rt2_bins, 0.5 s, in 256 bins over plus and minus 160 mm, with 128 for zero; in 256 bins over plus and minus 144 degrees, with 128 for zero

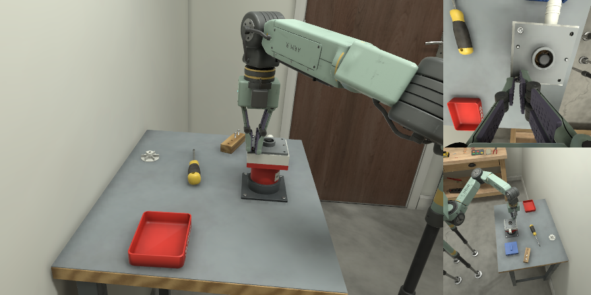R 652 -102 140, 0 1 -100, -99 11 0, 8. Base. Camera 804 616 473, -10 -90 -43, -99 9 4

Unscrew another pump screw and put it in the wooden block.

0 123 125 128 128 128 184 243 128 128 128
